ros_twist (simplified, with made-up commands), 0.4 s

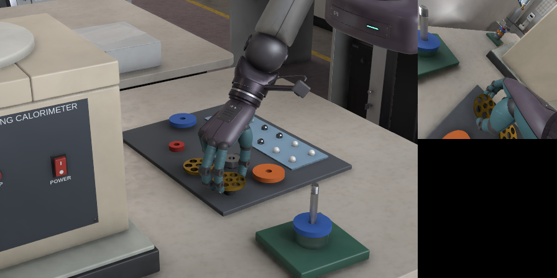R 524 163 40, 0 0 -100, 94 33 0, 53, tips 15 12 124, 24 80 125, 6 81 125, -10 40 58, -21 40 53. Base. Camera 1063 1105 631, -42 -80 -43, -88 47 -1

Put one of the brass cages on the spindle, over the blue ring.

twist: {linear: {x: 0.000, y: 0.000, z: 0.020}, angular: {x: 0.00, y: 0.00, z: 0.00}}
gripper: {position: 0.039}
thumb: {thumb_x: 0.000, thumb_y: 0.000, thumb_z: 0.000}
index: {index_x: 0.000, index_y: 0.000, index_z: 0.000}
middle: {middle_x: 0.000, middle_y: 0.000, middle_z: 0.000}
ring: {ring_x: -0.002, ring_y: 0.004, ring_z: -0.004}
little: {little_x: -0.001, little_y: 0.003, little_z: -0.002}
cmd_vel: {linear: {x: 0.000, y: 0.000}, angular: {z: 0.000}}
